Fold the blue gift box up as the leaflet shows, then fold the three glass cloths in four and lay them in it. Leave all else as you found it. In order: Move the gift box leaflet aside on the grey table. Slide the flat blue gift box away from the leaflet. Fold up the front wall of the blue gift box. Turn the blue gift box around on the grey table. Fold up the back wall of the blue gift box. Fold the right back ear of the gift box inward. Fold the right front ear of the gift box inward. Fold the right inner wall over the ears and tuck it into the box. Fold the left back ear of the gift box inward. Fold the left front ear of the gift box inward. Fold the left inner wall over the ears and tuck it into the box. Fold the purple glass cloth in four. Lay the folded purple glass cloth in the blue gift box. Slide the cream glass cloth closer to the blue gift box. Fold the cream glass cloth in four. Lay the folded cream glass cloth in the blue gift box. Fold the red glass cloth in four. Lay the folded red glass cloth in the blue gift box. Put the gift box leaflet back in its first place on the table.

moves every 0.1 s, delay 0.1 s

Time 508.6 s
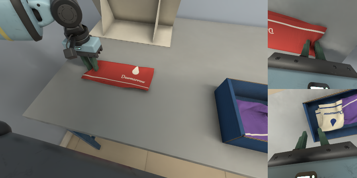C555 R632561271499600500403499525035e636533199 L456592338505600499403505525016e386530302 E514555

L503504499
L502504499500500500496
L503504498
L503504498
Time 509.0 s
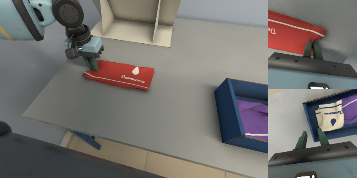C555 R632561271499600500403499525035e636533199 L457592338505600499403505525007e387530302 E514555

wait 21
L501505500
hold
L500504499
hold
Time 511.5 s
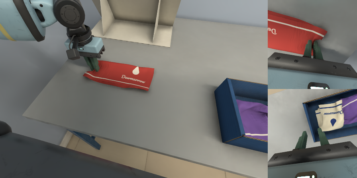C555 R632561271499600500403499525035e636533199 L458592338505600500403505525007e387530303 E514555

hold
hold
hold
hold
hold
hold
hold
L500505499
hold
hold
L500504499
hold
hold
hold
hold
hold
L500505500
hold
L500504499
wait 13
L501500500
L501499499499500501500
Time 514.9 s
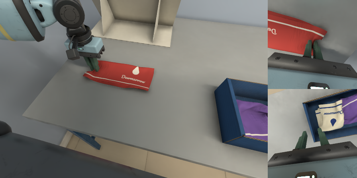C555 R632561271499600500403499525035e636533199 L458592338505600500403505525007e387530303 E514555

L502496499499500501500
L502491499499500501495
L503489499
L503490499500500501500
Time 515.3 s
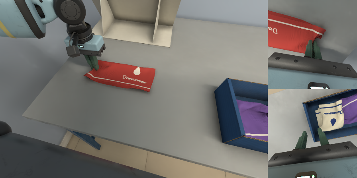C555 R632561271499600500403500525035e636533199 L459589337504600498403504525003e388529303 E514555

L504490499500500502500
L505490499
L505491499501500502500
L504491499
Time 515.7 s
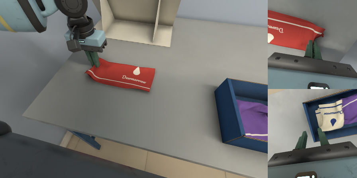C555 R632561271499600500403500525035e636533199 L461585337502600498403502524003e390527304 E514555

L503492499500500501500
L502495500
hold
hold
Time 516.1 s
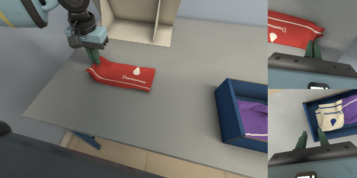C555 R632561271499600500403500525035e636533199 L462582337500600499403500524003e392525304 E514555

hold
L503497499501500503500
L506494498502500505500
L510492498502500508500
L511490497502501509500
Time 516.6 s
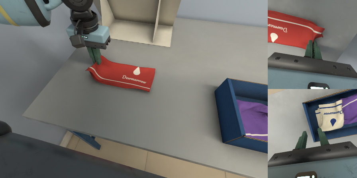C555 R632561271500600500403500525035e636533199 L463581336496600500403496524003e395524305 E514555

L512489497502501510500e525486507
L512489497502500510500e526485506
L513490497502500510500
L513491496502500510500
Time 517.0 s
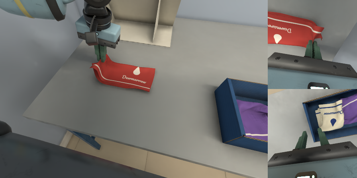C555 R632561271500600500403500525035e636533199 L468576335482598504405481525003e405518308 E514555

L513493496503500510500
L515494496503500509500
L516496496502500509500
L516496496502500509500
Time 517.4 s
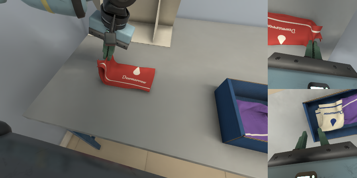C555 R632561271500600500403500525035e636533199 L475573333468594508409467523003e418514310 E514555

L515497496502500509500
L515498495502500509500e531488497
L516500495502501509500e533484494
L517500496502501508500e532491495
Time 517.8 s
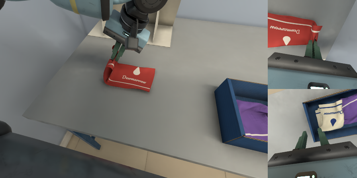C555 R632561271500600500403500525035e636533199 L481572331455589510414454522003e431511310 E514555

L516503496501500507500e528502498
L515505496501500507500e526509500
L515506496502500507500e525509499
L515506496502500506500
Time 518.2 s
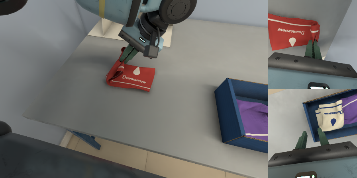C555 R632561271500600500403500525035e636533199 L488572330445583513420444521003e444511309 E514555

L515506496502500506500
L515507496501500506500
L515508496501500506500
L514508496501500505500
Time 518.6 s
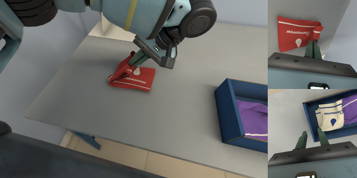C555 R632561271500600500403500525035e636533199 L495575328438577515426436519003e455515307 E514555

L514510496501501503500
L514511497501501502500
L513512497501500502500
L512513497
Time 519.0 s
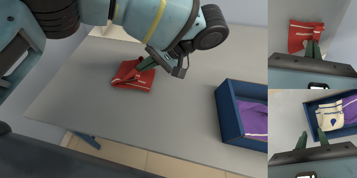C555 R632561271500600500403500525035e636533199 L501579326434573517430431519003e465519305 E514555

L511514497500500501500
L510514497
L507512498
L505508499
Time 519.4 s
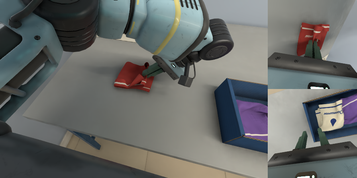C555 R632561271500600500403500525035e636533199 L506585325432572517431430518003e471524303 E514555

L502504500
hold
hold
hold
L500500500500500500513
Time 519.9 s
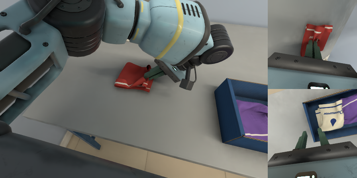C555 R632561271499600500403500525035e636533199 L508588325432572517431430518003e472526303 E514555

L500499500
hold
hold
L500499500500500500511
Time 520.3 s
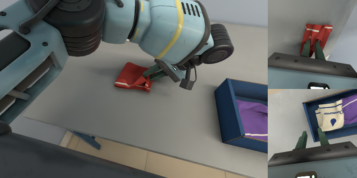C555 R632561271499600500403499525035e636533199 L508587325432572517431430518016e472526303 E514555

hold
L500498500500500500509
L500498500
hold
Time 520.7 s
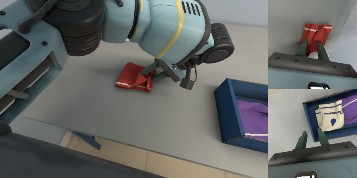C555 R632561271499600500403500525035e636533199 L508587325432572517431430518035e472525303 E514555

L500500500
hold
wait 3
L504499498499500497500
L508498497498500493500e496494501
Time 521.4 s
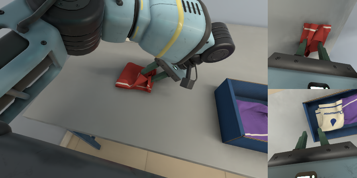C555 R632561271499600500403499525035e636533199 L508586325433572517430431518036e472525303 E514555

Re500501500 L511498496498500490500e496488500
L513497496497499488503e495487500
L513496496497499487500e492489502
L511495496497500487500e487491504
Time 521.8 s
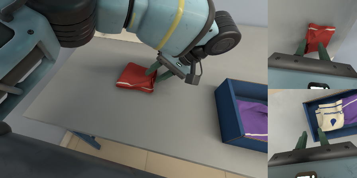C555 R632561271499600500403499525035e636533199 L513585323445582513420443520039e470521303 E514555

L508493497497500487500e483492506
L506491498497500487504e481493507
L502486499497500488500e479492507
L499482500497500490500e478489505
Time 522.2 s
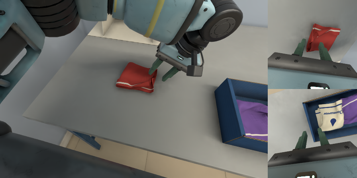C555 R632561271499600500403499525035e636533199 L516582321462592509411461523043e463517305 E514555

L496480502498500491500
L493482503498500492505
L488487504498500493500
L483491505498500494500
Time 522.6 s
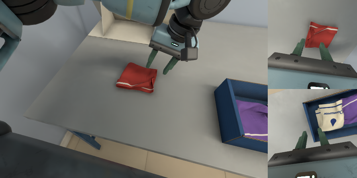C555 R632561271499600500403499525035e636534199 L514574322475597506407474524048e453513308 E514555

L481495506498499494500
L480497506499499494504
L480497506499500494500
L480497506498500494503e471498501
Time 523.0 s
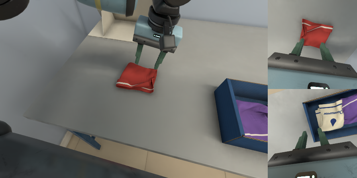C555 R632561271499600500403499525035e636534199 L505572325484599504404483524052e440513310 E514555

L480498506498500495500e472499500
L480498506499500495500
L481500505499500494500
L481504505498500494506
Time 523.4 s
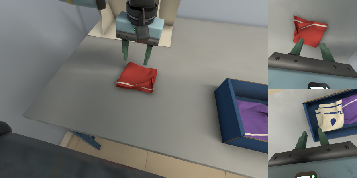C555 R632561271499600500403499525035e636533199 L497571327492600501403492525055e427512311 E514555

L481506505498500494500
L481507504499500494500
L485505503499500495500
L490503502499500497500
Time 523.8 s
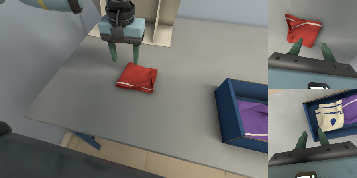C555 R632561271499600500403499525035e636533199 L489573329502600499403502525061e414516310 E514555

L496502501
hold
hold
hold
L504501499
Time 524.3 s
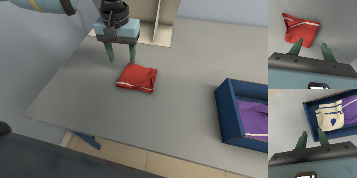C555 R632561271499600500403499525035e636533199 L487574330504600498403504525061e410518310 E514555

L510501498500500500494
L515502497
L518503496500499500495e516498503
L520503496e518495502
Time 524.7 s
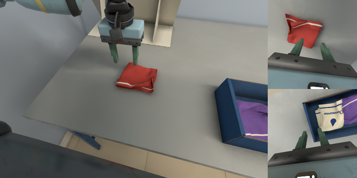C555 R632561271500600500403500525035e636533199 L491575329503600498403504525055e414518311 E514555

L520502496501500500496e517497502
L520502496
L520502496500500500496
L520503496
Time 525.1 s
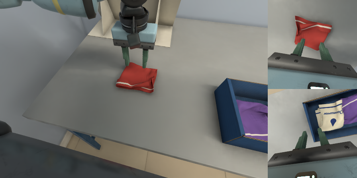C555 R632561271500600500403500525035e636533199 L499576327503600499403503524047e422517312 E514555

L519503496500500500497
L518506496
L517509496
L513514497
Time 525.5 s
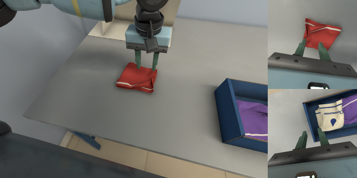C555 R632561271500600500403500525035e636533199 L508578325503600499403503524040e430518313 E514555

L509517498e509505501
L506520499
L503519499
L501516500
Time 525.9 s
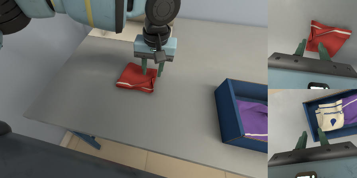C555 R632561271500600500403500525035e636533199 L512585324503600499403503524040e435521313 E514555

L500510500
L500505500
hold
hold
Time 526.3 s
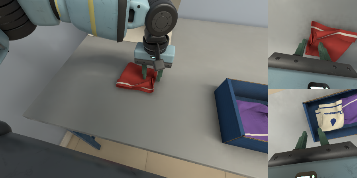C555 R632561271499600500403500525035e636533199 L513590324503600499403503525040e435524314 E514555

hold
L499499500
L497500501500500500494
L497500501
L497500501500500500490
L497500501
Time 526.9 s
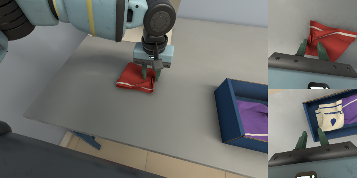C555 R632561271499600500403499525035e636533199 L512590324503600499403503525034e434524314 E514555

L496500501500500500493
L496500501
L497500501500500500493
L497500500
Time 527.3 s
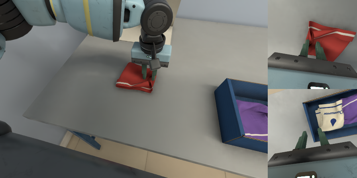C555 R632561271499600500403499525035e636533199 L510590325503600499403503525021e433524314 E514555

L497500500500500500494
L497500501
L497500501
hold
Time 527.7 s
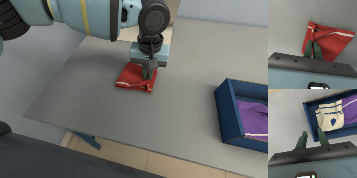C555 R632561271499600500403499525035e636533199 L509590325503600499403503525007e431524314 E514555

hold
L500500500500500500495
hold
hold
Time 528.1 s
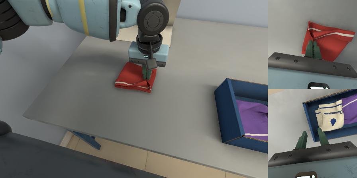C555 R632561271499600500403499525035e636533199 L508590325503600499403503525002e431524314 E514555

hold
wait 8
L499497501
L498494501
L497491501
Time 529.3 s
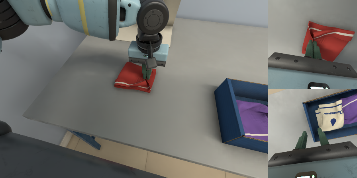C555 R632561271499600500403499525035e636533199 L508589325503600499403503525002e431524314 E514555

L497489500
L496489500500500501500e498491498
L495489501
L494489502501500502500
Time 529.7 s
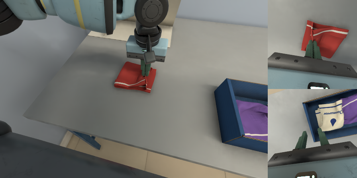C555 R632561271499600500403499525035e636534199 L506585326503600499403503524002e430522313 E514555

L494490501
L496492500500500502500
L497495501
L499497501
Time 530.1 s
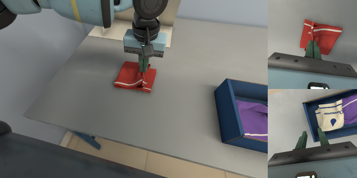C555 R632561271499600500403500525035e636534199 L504581326500600500403500524002e429519313 E514555

hold
L500500500
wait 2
R493499504500503500500 L497498501
R484499507500507500500 L494495501500500499500
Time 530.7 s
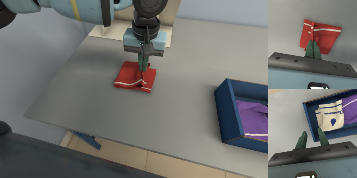C555 R632561271499600500403499525035e636534199 L504580326500600500403500524002e428519313 E514555

R476498511499510500500 L492492502500500498500
R472497514500512500500 L490491502500500498500
R470498515500512500500 L489490503500500498500
R469498514500513500500 L490490503499500498500
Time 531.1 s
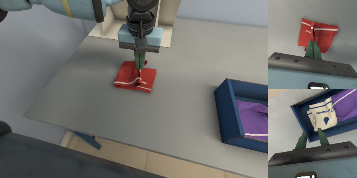C555 R622560275500600500408500538035e636532205 L501577327502600500403502524002e424518312 E514555

R468497515500513500500 L489491502499500498500
R469497515500513500500 L489491502500500498500
R469498515500513500500 L489491503500500498500e486495496
R469498515500513500500e493491523 L489492503499500498500
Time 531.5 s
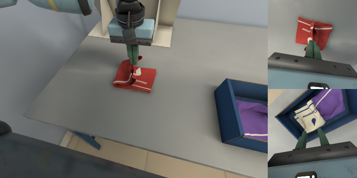C555 R609559282500600500417500556035e634531215 L496573328505600499403505524002e418517311 E514555

R469497515500513500500 L488493503499501497500
R469497514500513500500 L487494503499501497500
R469498515500513501500 L486495503500500497500
R470500515500513501500 L486496503500500497500
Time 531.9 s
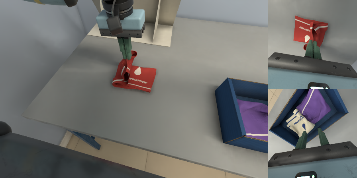C555 R595557288501600499430501571035e631526225 L491569329509600498404510525002e411516309 E514555

R470501515500512500500 L487496504499500497500
R469502515500512500500 L487497504499500497500e484501495
R469502515500512500500 L487499504499500496500e483500494
R469502515501512500500 L486499503499500496500e483502494
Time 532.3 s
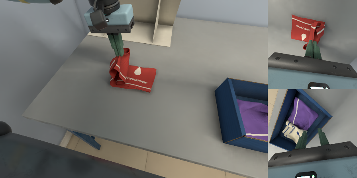C555 R582558295501600499444501583035e626524237 L485567331514599497404514525002e404517308 E514555

R470503515501512500500 L486501503499500497500e484506495
R470503515500512501500 L487503503499500497500
R470502516500512501500 L487504503499500497500
R469503516500512500500 L487505503499500497500
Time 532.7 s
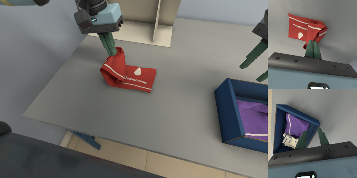C555 R568559302500600500461501592035e619522247 L479568332519598495405520525002e397520306 E514555

R469502515500512500500 L487505504499500496500
R469502515500512500500e478492520 L487505504499500496500
R470503515501512500500 L487506503500499497500
R470503515501512500500 L488506503500500497500
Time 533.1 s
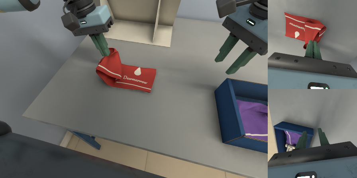C555 R554560309500600499479501598035e609520258 L473570334525597494406526524002e391523303 E514555

R469503515500512500500 L489506503499500497500
R470505515500512500500 L488507503499500497500
R471509514500510500500 L488509503499500497500
R472514513500508501500 L489509503499500497500
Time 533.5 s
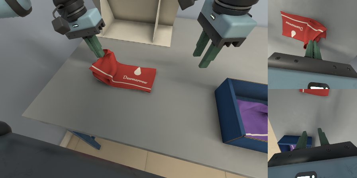C555 R541562316501600499497501600035e598519266 L468573335529595493408530524002e385526301 E514555

R473517512501508501500 L490509503500500497500e490503494
R474518512501508500500 L490509503500500497500
R473517512500507500500 L490509502499500497500
R473518512500507500500 L490511502499500497500
